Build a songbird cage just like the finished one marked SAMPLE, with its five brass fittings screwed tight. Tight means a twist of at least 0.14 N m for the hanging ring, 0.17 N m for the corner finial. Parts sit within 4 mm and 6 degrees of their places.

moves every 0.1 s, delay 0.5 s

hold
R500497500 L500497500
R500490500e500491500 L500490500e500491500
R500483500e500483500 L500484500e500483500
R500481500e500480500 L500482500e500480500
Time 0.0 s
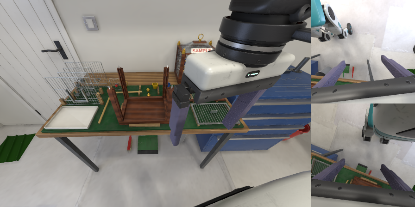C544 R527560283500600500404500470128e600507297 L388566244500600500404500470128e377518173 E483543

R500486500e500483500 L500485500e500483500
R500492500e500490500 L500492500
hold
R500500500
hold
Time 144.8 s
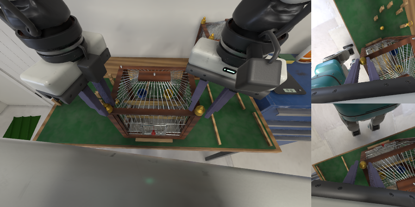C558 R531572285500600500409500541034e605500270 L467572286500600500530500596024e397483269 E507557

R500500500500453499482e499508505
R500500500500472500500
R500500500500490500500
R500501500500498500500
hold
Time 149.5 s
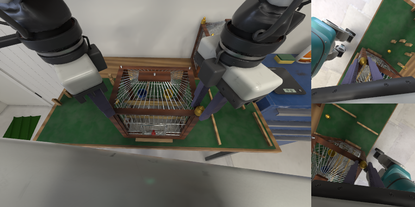C558 R531572285500600500541500409034e594475254 L467572287500600501434500575034e393516289 E507557

R500500500500446500500e507514509 L500500500500446499500
R500500500500446500500 L500500500500446500500
R500500500500446500500 L500500500500446500500e500487494
R501500500500446500500 L500500500500446499500
R500500500500446500500 L500499500500446499500
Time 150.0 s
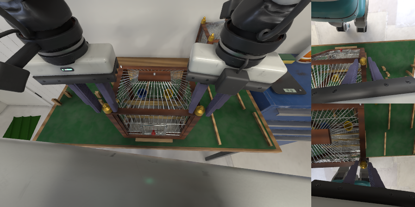C558 R531572285500600500599500488034e600485261 L467572287499600501401500484034e392511287 E507557

R499500500500445500500e503514507 L500499500500446500500e500489495
R500500500500445500500 L500500500500446500500
R501500499500446500500 L500500500500446500500
R500501500499446500500e502513507 L500500500500446500500e500489493
R500501500499446500500 L500500500500446500500
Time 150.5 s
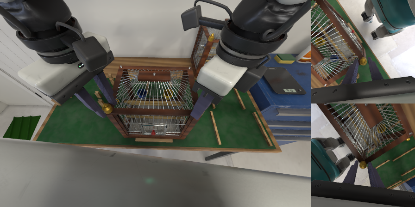C558 R531572285500600500562500579034e603494267 L467572287500600500462500407034e391505284 E507557

R500500500500446500500 L500500500500446499500
R500500500500445500500e501512506 L500500500501446500500e501487492
R500500500500445500500 L500500500500446500500
R500500500500446500500 L500499500500446500500
R500500500500446500500 L500500500500446500500e503486491
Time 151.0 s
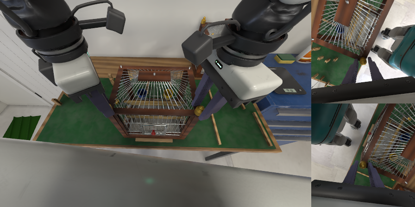C558 R531572285500600500464500593034e605502271 L467571287500600500559500419034e392500281 E507557

R499500500500446500500 L500500500500446500500
R500500500500445500500e498510505 L500500499500446500500
R500500500500445500500 L500500500500446500500
R500500500501449500482 L500500500500449500482e506485489
R500500500501467500500 L500499500500467500500
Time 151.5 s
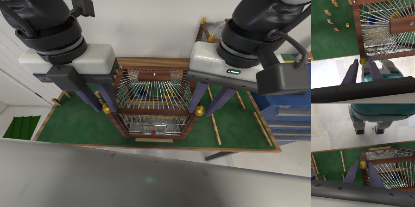C558 R531572285500600500402500518034e606510274 L467571287500600500600500509034e393494277 E507557

R500500500500486499500 L500499500500486500500
hold
hold
hold
R500500500500500500490
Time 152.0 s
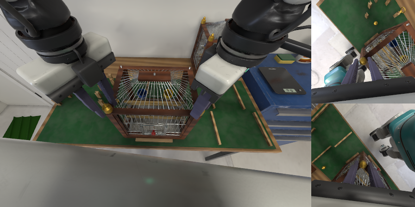C558 R531572285500600500430500429033e605516277 L467572286500600500550500587034e395486271 E507557

hold
L500501500500500500490
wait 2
R500500500500522500500 L500501500500522500500
R500500500500543500500e502489495 L500501500500543500500
R500500500500551500500 L500501500500551500500
R500500500500551500500 L500501500500552500500e496512509
R500500500500552500500 L500501500500552500500
R500500500500552500500e500486494 L500501500500552500500
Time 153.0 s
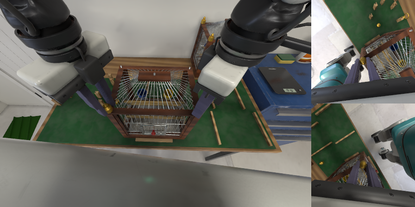C558 R531572285500600500434500425024e605517278 L467571287500600500544500590024e396485271 E507557

R499500500500551500500 L500501500500552500500
R499500500500551500500 L501501500500552500500
R499500500500552500500 L501501501500552500500e499510507
R499500500500552500500 L501501500500552500500
R499500500500552500500e498485493 L501501500500552500500
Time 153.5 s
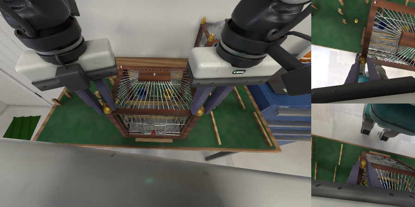C558 R532572285500600500400500505024e606511275 L466571286500600500598500522024e393492276 E507557

R499500500500551500500 L501501500500552500500
R499500500500551500500 L501501500500552500500e500509506
R499500500500552500500 L501501500500552500500
R499500500500552500500e496485493 L501501500500552500500
R499501500500551500500 L501501500500552500500
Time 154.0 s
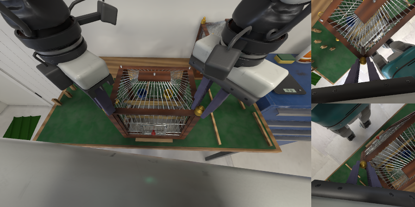C557 R532572285500600500448500585024e606505272 L466571287500600500573500431024e392498280 E507557

R499501501500551500500 L501501500500552500500e501510506
R499501501500552500500 L501501500499552500500
R499501501501552500500e494484491 L501501500499552500500e500509505
R499501501501551500500 L501501500500552500500
R499501501500551500500 L501501499500552500500
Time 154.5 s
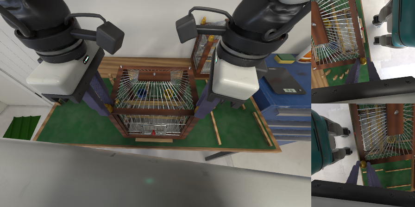C558 R532572285500600500541500591024e604497268 L466571287499600501484500401024e392504283 E507557

R499501501500552500500e492483490 L501501499499552500500e501509505
R499501501501552500500 L501501499499553500500
R499501501501551500500 L500501499500553500500
R500501501500551500500 L500501500500552501500e502508505
R500501501500551500500 L500501500500552501500
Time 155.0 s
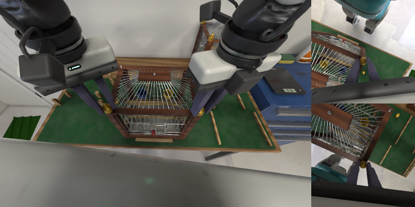C557 R532572285500600500598500517024e602489264 L466571287500600501409500458024e392509286 E507557

R500501501500552499500e484480486 L500501500500552501500
R500501501500548499510 L500501500500548501510
R500501500500532500500 L500501500500532500500
R500501500500514500500 L500501500500514500500
hold
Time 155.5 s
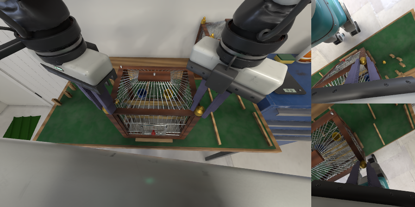C558 R531572285500600500570500428024e598481258 L467572287500600501415500552024e392515288 E507557

R500500500500496499500 L500500500500497501500e500494499
R500500500500478499500 L500500500500478500500
R500500500500458500500 L500500500500459500500
R500500500500449501500 L500500500500450500500
R500500500500448500500 L501500500500449500500e499490496
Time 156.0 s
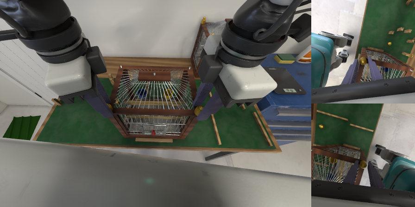C558 R531572285500600500508500400034e592474252 L467572287500600500467500594034e393519290 E507557

R500500500500448500500 L500500500500448500500
R500500500500448500500 L500500500500448499500
R500501500500449500500e508514510 L500500500500448499500e498490494
R500501500500449500500 L500500500500449500500
R500500500500448500500 L500500500500449500500
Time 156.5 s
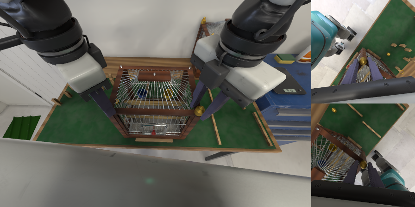C558 R531572285500600500557500418034e596479257 L467572287500600500426500567034e393516289 E507557

R500500500500448500500 L500500500500448500500e499491495
R500500501500448500500e505514507 L500500500500448499500
R500500500500448500500 L500500499500449499500
R500500500500448500500 L500500500500449500500e500490495
R500501500500448500500 L500500500500449500500
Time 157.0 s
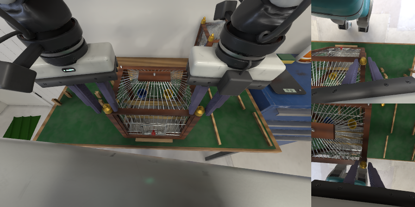C558 R531572285500600500600500501034e601488263 L467572287500600501403500476034e392510287 E507557

R500501500500448500500e503512507 L501500500500448500500
R500500499499448500500 L500500500500448500500
R500500500500448500500 L500500500500449499500e500489493
R500501500500448500500 L500500500500449499500
R500500500500448500500e500512506 L500500500500448500500
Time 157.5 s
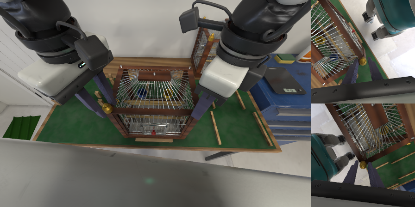C558 R532572285500600500555500584034e604496268 L467572287500600500465500406034e392505284 E507557

R500500500500448500500 L500500500500448500500
R500500500500448500500 L500500500500449500500e502488492
R500501500500448500500 L500500500500449500500
R500500500500448500500e499510505 L500500500500448500500
R500500500500448499500 L500500500500448500500
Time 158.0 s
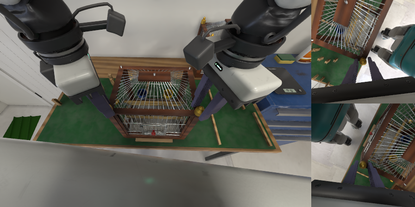C558 R532572285500600500460500592034e606504272 L467572287500600500558500418034e392500281 E507557

R499500500500448499500 L500500500500449500500e503487491
R500501500500448500500 L500500500500449500500
R501501500500448500500e501510503 L500500500500449500500
R500500500500452500482 L500500500500452500482
R500500500500468500500 L500500500500468500500
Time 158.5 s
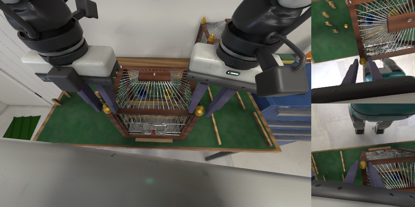C558 R532572285500600500402500518034e606511275 L467572287500600500600500503034e393494277 E507557

R500500500500486500500 L500500500500486500500
R500500500
hold
hold
hold
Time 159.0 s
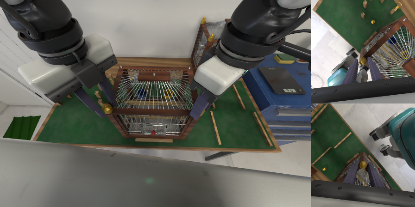C558 R531572285500600500429500430034e605517277 L467572287500600500556500583034e395487272 E507557

L500500500500500500490
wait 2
R500500500500522500500 L500500500500522500500
R500500500500543500500 L500500500500544500500e497509507
R500500500500551500500 L500500500500551500500
R500500500500552500500e500487495 L500500501500551500500
R500500500500552500500 L500500501500552500500
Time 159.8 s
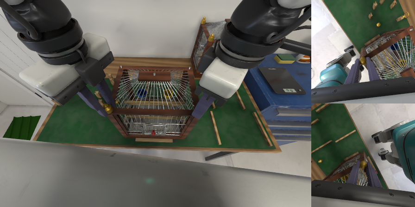C558 R531572285500600500438500422024e605518277 L467572286500600500545500589024e395486272 E507557

R499500500500552500500e499486495 L500500501500552500500
R499500500500552500500 L500500501500551500500
R499500500500551500500 L501500501501551500500e499509506
R499500500500551500500 L501500501501552500500
R499500500500552500500e499486494 L501500501500552500500
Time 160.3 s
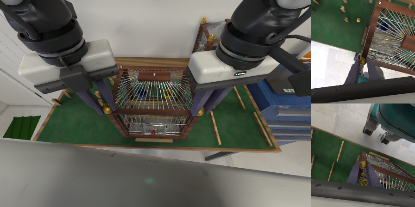C558 R532572285500600500400500491024e606513276 L467572286500600500596500529024e393491275 E507557

R499500500500552500500 L501500501500552500500
R499500500500552500500 L501500500500552500500e499509506
R499500500500552501500 L501500500500552500500
R499500500500552501500e498487493 L501501500500551500500
R499500500500552500500 L501501500500551500500
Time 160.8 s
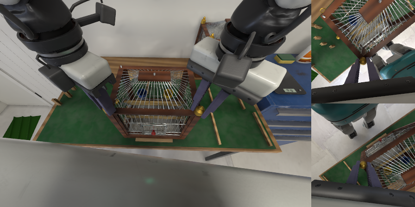C558 R532572285500600500436500577024e606507273 L466572286500600500578500437024e392498279 E507557

R499500500500551500500e496485492 L501501500500552499500e499508504
R499500500500551500500 L501501500500552499500
R499500500500552500500 L501501500500552500500
R499500501500552500500e495485491 L501501500500552500500
R499500501501552500500 L501501499500552500500e500508504
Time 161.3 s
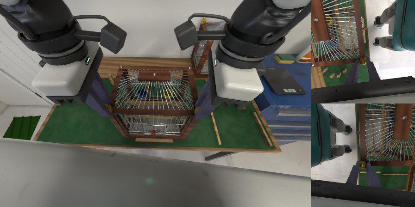C558 R532572285500600500529500596024e605500270 L466572287499600500492500400024e392504283 E507557

R499500501501552500500 L501501499499552500500
R499500501501551500500 L501501499499552500500
R499501501500551500500 L501501499500552500500e502507504
R499501501500552500500 L501501499500552500500
R499501501500552500500 L500501499500552501500
